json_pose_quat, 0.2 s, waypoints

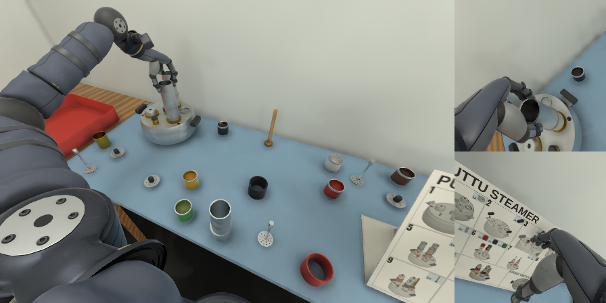R 451 -400 239, 0 0 -100, 100 0 0, 96, tips 15 -12 123, 21 106 124, 4 106 125, -13 107 122, -28 104 102. L 507 586 236, 0 0 -100, -100 -1 0, 43, tips 15 -17 124, 24 -75 125, 7 -75 125, -10 -43 56, -22 -42 51. Base. Head 35 45. Camera 117 47 535, 58 41 -71, 57 -82 0
{"right": {"position": [0.451, -0.400, 0.239], "rotation": [0.000, -0.707, -0.707, 0.000], "gripper": 0.096, "thumb": [0.015, -0.012, 0.123], "index": [0.021, 0.106, 0.124], "middle": [0.004, 0.106, 0.125], "ring": [-0.013, 0.107, 0.122], "little": [-0.028, 0.104, 0.102]}, "left": {"position": [0.507, 0.586, 0.236], "rotation": [0.002, 0.710, -0.704, 0.002], "gripper": 0.043, "thumb": [0.015, -0.017, 0.124], "index": [0.024, -0.075, 0.125], "middle": [0.007, -0.075, 0.125], "ring": [-0.010, -0.043, 0.056], "little": [-0.022, -0.042, 0.051]}, "base": [0.000, 0.000, 0.000], "head": [0.612, 0.787]}

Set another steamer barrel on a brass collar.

{"right": {"position": [0.451, -0.401, 0.239]}, "left": {"position": [0.507, 0.586, 0.228], "rotation": [0.001, 0.709, -0.705, 0.002], "gripper": 0.028, "thumb": [0.016, -0.038, 0.120], "index": [0.023, -0.064, 0.123], "middle": [0.007, -0.064, 0.122]}}
